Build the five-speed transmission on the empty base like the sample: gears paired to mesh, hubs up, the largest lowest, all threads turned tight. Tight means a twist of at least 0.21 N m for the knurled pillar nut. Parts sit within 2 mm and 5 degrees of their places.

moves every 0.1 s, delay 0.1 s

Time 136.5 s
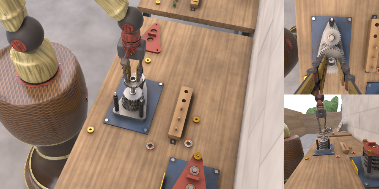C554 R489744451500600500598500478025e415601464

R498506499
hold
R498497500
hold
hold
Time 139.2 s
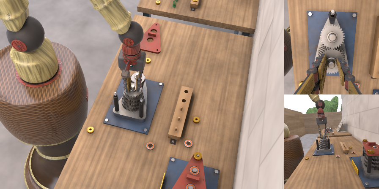C554 R489757451500600500598500478025e425606462

R499499500
hold
R498496500
R498490499
R499481499500499500500
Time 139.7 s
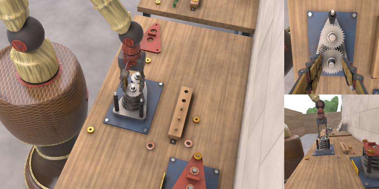C554 R489757451500600500598500478049e425606462

R503471497500496500500
R508467492500493500500
R521475481500489500500
R532488472500486500500
R541500466500484500500
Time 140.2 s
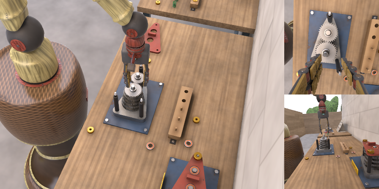C554 R494745446500600500600500490049e420602463

R543505464500483500500
R541508463500482500500
R540509463499482499500
R540512464499483499500
R540515466499483499500
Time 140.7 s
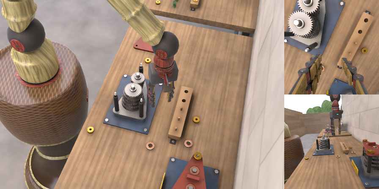C554 R517749427499600501598501521049e440610453

R539520467499483499500
R537524469499482499500
R534531471499482498500
R529537475499483498500
R522544481499483499500
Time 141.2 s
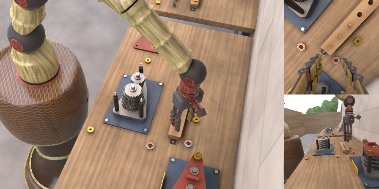C554 R537762411499600501586500551049e460624442

R516546487499484499500
R509544493499487499500
R504536498499491498500
R499526501
R498516501500498499500
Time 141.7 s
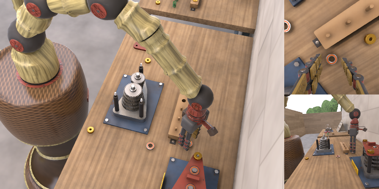C554 R543784406499600500573500569049e473640435

R499507501
Re506502498
hold
hold
R498499501500500500472
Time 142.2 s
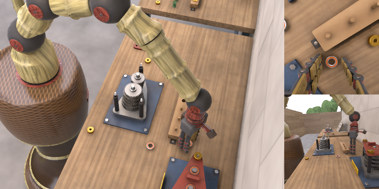C554 R543787406500600501572500570049e475643434

R498499502
hold
hold
hold
hold
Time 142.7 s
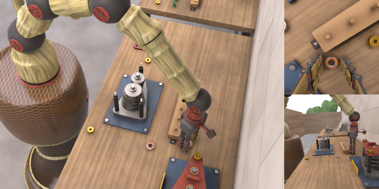C554 R543787406500600501572500570043e475643435

hold
hold
hold
hold
hold
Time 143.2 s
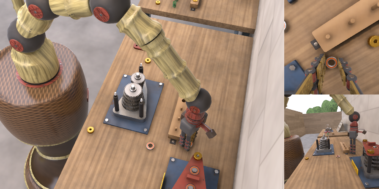C554 R543787406500600501572500570030e475643435

hold
R498497502
hold
hold
hold
hold
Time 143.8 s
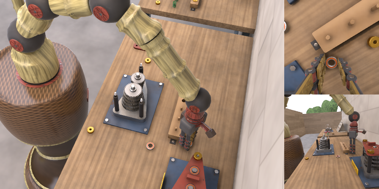C554 R543787406500600501572500570030e475642435

R499491501499502499500
R498481502499504499500
R496466504500508500500
R493455507501512501500
R489449513500515500500
R484451519500516500500
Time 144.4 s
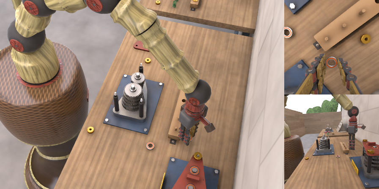C554 R541776408500600500579500561030e469634437

R479455526500516501500
R475460531501516501500
R472467535501516501500
R469473538501516501500
R467478541501517501500
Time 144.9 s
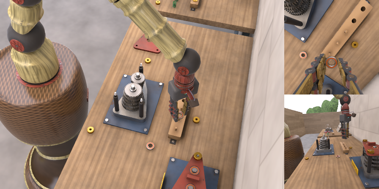C554 R531754421501600500593499536030e453618448

R466482542501517501500
R465487543501516501500
R465490543501516501500
R464493543501516501500
R464494543501517501500
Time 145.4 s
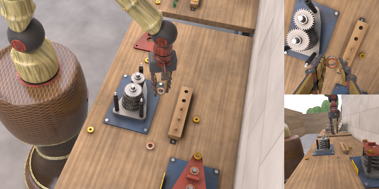C554 R513746442501600500600499507030e436607459

R465496542501516501500
R466497541501515501500
R471502535501514501500
R478507527501511500500
R487511515501507500500
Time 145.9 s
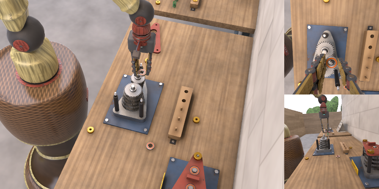C554 R496745462500600499598499480030e421602467

R494511506501504501500
R498506500501502501500
R499501499
hold
hold
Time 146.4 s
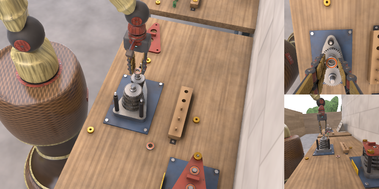C554 R493750467500600500596500472030e422603468

hold
hold
R501499498
hold
R500499498
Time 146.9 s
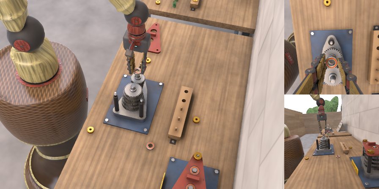C554 R493749467500600500596500472030e422603467

hold
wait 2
R499500499
R499502499
R499505499
R499506499
